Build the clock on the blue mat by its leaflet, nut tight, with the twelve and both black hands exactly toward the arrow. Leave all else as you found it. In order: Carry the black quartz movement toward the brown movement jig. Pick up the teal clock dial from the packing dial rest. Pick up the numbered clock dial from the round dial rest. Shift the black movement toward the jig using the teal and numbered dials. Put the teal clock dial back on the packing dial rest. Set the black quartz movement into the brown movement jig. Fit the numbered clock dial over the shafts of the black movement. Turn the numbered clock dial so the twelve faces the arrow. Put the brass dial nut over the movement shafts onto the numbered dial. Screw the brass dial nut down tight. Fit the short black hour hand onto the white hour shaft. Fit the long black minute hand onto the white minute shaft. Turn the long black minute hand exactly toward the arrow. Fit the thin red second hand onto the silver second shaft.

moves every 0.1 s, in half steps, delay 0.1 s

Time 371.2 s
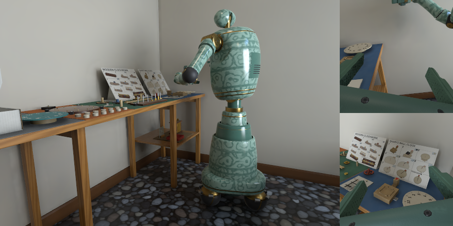C509 R599470789400508502499467594110e684508738 L549506685550506586581532451110e533498566

hold
R500492498e514486501 L500494500
R502478499e534458502 L500478498e504484499
R502460499e544434505 L502460499e506470500
R502450499e542424506 L502452499e504460499
R500450498e535426507 L500452500e504458501
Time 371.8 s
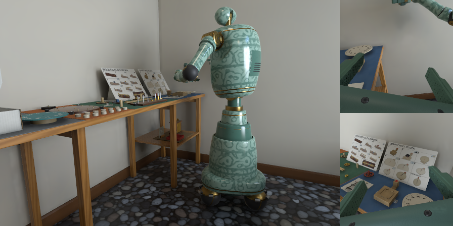C509 R599462789400508502499467594110e692496739 L549499685550506586581533451110e534493566

R500458500e530432503 L498456500e506460501
R500470502e523440500 L500468500e508466502
Re518462501 L500486500e506482501
hold
hold
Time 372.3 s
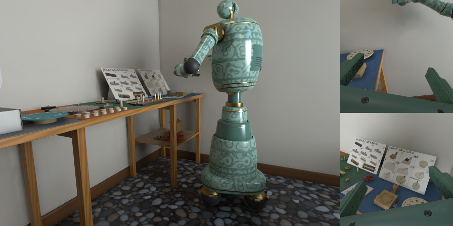C509 R599456789400508502499467594110e698483739 L549492685550506586581532451110e535486566

hold
hold
R500498498
L498498501
L490494508501496496500e495498503
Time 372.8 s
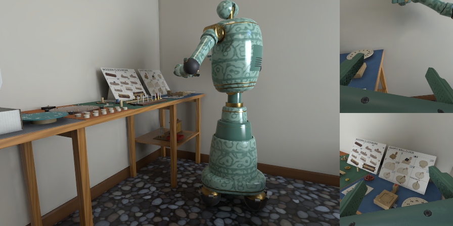C509 R599456789400508502499467594110e698483740 L548492686550506587581532451110e535486566

L480490514500492492500e488494505
L468488521499488487500e482492508
L456486528500482484500e474490512
L440484532499476479500e470486513
L423484536496472476500e466480514
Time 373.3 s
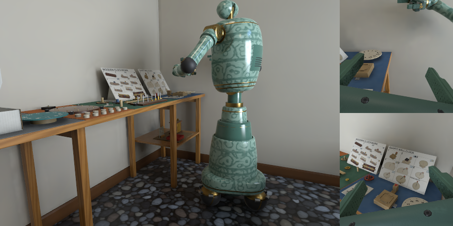C509 R599456789400508502499467594110e698483740 L536488693536500593592518465110e529484569

R500498500 L406490536492466473500e461476517
L390496534489460470500e459470516
L371504529485454467500e457466516
L355512519482448467500e457460516
L342524504478442466500e457456514
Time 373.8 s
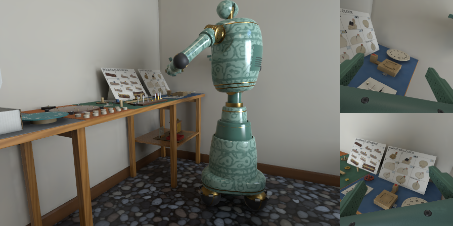C509 R599456789400508502499467594110e697483740 L507489700502506600600491498110e518475574

L331530482476436465500
L326540461471430466500
L325542433469426467500
L332540406469424467500
L346538381469424467500
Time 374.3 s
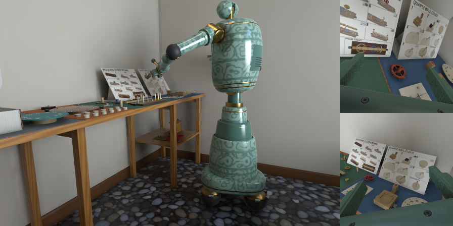C509 R599455789400508502499467594110e698483740 L458500684446540574568469567110e509461576

L366534361468424469500e483446496
L390526349468426469500e485446494
L414516342470428470500e490450491
L440510343474434471500e495456486
L461502350476438473500e497460487
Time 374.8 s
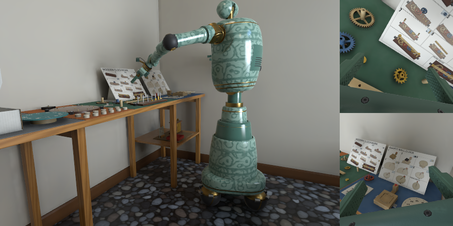C509 R599456789400508502499467594110e697483740 L434505648431569523511478597110e506448573

L479498363480444474500e499466489
L493494379481452477500e500470490
L503494396485460478500e503476488
L510494418488468481500e502484492
L512494437491474485500e504488491
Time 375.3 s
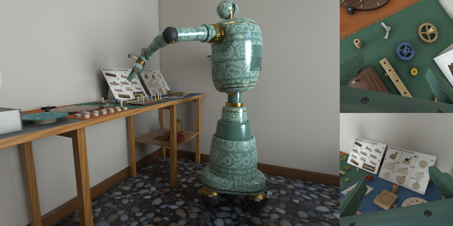C509 R599455789400508502499467594110e697483740 L433504616447583484466496594110e506441570

L511494455494482490500e501492496
L506496475496490493500
L503498488
hold
hold
